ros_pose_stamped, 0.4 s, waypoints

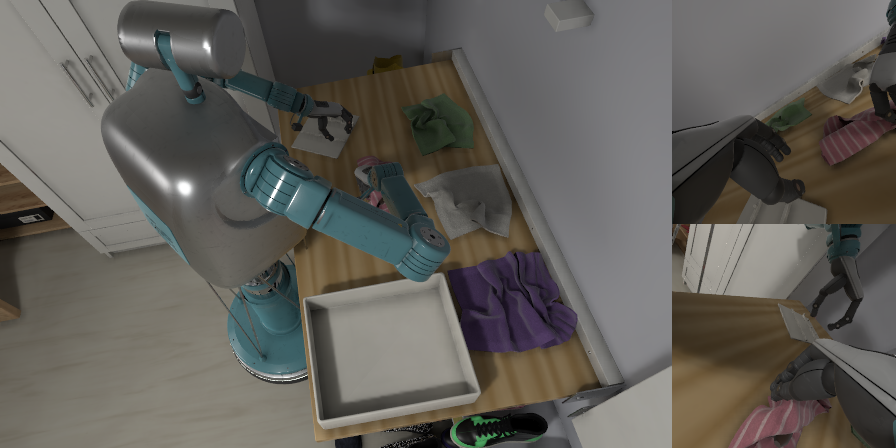R 355 -149 824, 1 3 -100, 36 93 3, 0, tips 15 42 126, 22 49 125, 5 50 127. L 435 32 892, 11 -19 -98, -90 39 -18, 40, tips 15 -19 124, 21 -74 126, 4 -74 126. Base. Camera -199 -733 1915, 32 44 -84, 70 -71 -11
right_pose: {position: {x: 0.3548, y: -0.1487, z: 0.8242}, orientation: {x: 0.186, y: 0.982, z: 0.017, w: 0.002}}
right_gripper: {position: 0.0000}
right_thumb: {thumb_x: 0.0150, thumb_y: 0.0425, thumb_z: 0.1257}
right_index: {index_x: 0.0220, index_y: 0.0485, index_z: 0.1251}
right_middle: {middle_x: 0.0053, middle_y: 0.0505, middle_z: 0.1266}
left_pose: {position: {x: 0.4346, y: 0.0323, z: 0.8923}, orientation: {x: 0.539, y: -0.835, z: 0.111, w: 0.008}}
left_gripper: {position: 0.0400}
left_thumb: {thumb_x: 0.0154, thumb_y: -0.0191, thumb_z: 0.1242}
left_index: {index_x: 0.0211, index_y: -0.0741, index_z: 0.1256}
left_middle: {middle_x: 0.0039, middle_y: -0.0741, middle_z: 0.1257}
base: {forward: 0.0000, left: 0.0000, turn_left: 0.000}

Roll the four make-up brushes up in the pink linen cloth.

right_pose: {position: {x: 0.3515, y: -0.1580, z: 0.8346}, orientation: {x: 0.220, y: 0.975, z: 0.017, w: 0.003}}
right_thumb: {thumb_x: 0.0180, thumb_y: 0.0743, thumb_z: 0.1120}
right_index: {index_x: 0.0185, index_y: 0.0306, index_z: 0.1164}
right_middle: {middle_x: 0.0050, middle_y: 0.0380, middle_z: 0.1202}
left_gripper: {position: 0.0399}
left_thumb: {thumb_x: 0.0156, thumb_y: -0.0189, thumb_z: 0.1242}
left_index: {index_x: 0.0211, index_y: -0.0733, index_z: 0.1256}
left_middle: {middle_x: 0.0039, middle_y: -0.0742, middle_z: 0.1257}
base: {forward: 0.0000, left: 0.0001, turn_left: 0.000}
